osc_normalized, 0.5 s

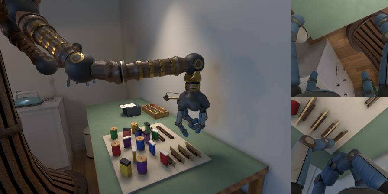R 493 -861 104, 0 0 -100, 94 -35 0, 39, tips 0 -29 179, -26 0 113, 0 29 179, 8 0 146. L 447 139 252, 0 0 -100, 0 -100 0, 195, tips 0 110 179, 110 0 179, 0 -110 179, -110 0 179. Base. Camera -55 -1157 409, 67 70 -24, 71 -70 -5

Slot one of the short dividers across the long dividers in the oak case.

[0.000, 0.000, 0.000, 0.000, 0.000, 0.000, 0.64, 0.000, 0.026, -0.026, 0.000, 0.000, 0.000, 0.000, 0.000, 0.000, 0.048, 0.000, -0.079, 0.000, 0.000, 0.000, 0.000, 0.000, 0.000, -1.00, 0.000, 0.000, 0.000, 0.000, 0.000, 0.000, 0.000, 0.000, 0.000, 0.000, 0.000, 0.000, 0.000, 0.000, 0.000]
